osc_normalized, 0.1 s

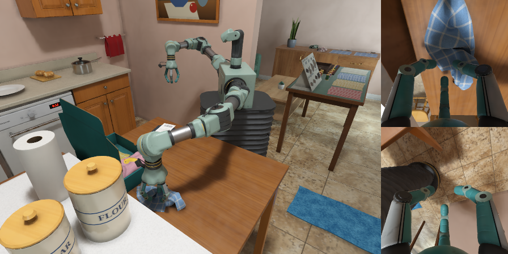R 428 -309 183, 0 18 -98, 0 -98 -18, 45, tips 0 -31 147, 26 16 147, -26 15 147. L 429 698 56, 1 1 -100, -16 -99 -1, 38, tips 0 27 146, 23 -13 146, -24 -14 147. Base. Camera 296 1314 710, 0 -87 -50, -100 1 -1

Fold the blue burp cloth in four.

[0.000, 0.000, 0.000, 0.000, 0.000, 0.000, 0.36, 0.000, 0.000, 0.000, 0.000, 0.000, 0.000, 0.000, 0.000, 0.000, -0.001, 0.000, -0.029, -0.006, 0.003, -0.005, 0.46, 0.000, 0.000, 0.000, 0.000, 0.000, 0.000, 0.000, 0.000, 0.000, 0.000, 0.000, 0.000]
